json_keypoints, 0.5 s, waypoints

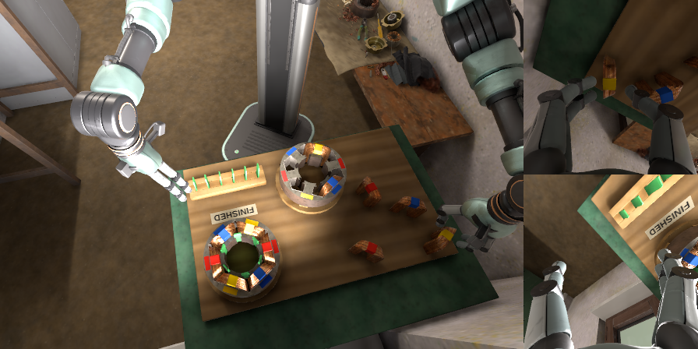R 626 -19 180, 0 0 -100, 0 100 0, 126, tips 0 -75 146, 12 74 147, -12 74 147. L 429 654 117, 0 0 -100, -35 -94 0, 41, tips 0 29 146, 12 -28 147, -12 -28 147. Base. Camera 775 319 756, -41 -19 -89, -42 91 0
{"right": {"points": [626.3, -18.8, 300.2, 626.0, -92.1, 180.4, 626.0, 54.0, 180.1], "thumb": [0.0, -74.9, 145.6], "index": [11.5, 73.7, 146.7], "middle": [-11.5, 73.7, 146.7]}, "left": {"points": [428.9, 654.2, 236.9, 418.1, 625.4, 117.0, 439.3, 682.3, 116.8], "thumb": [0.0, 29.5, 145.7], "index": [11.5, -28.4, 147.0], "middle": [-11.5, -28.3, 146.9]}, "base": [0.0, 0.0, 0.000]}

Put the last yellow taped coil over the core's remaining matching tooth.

{"right": {"points": [626.3, -18.7, 300.1, 626.1, -92.1, 180.3, 626.2, 54.0, 179.9], "index": [11.5, 73.6, 146.8], "middle": [-11.5, 73.6, 146.8]}, "left": {"points": [428.2, 655.2, 211.6, 422.2, 636.8, 91.6, 434.9, 673.1, 91.6], "thumb": [0.0, 17.8, 145.7], "index": [11.5, -16.6, 147.0], "middle": [-11.5, -16.6, 146.9]}, "base": [0.0, 0.1, 0.001]}
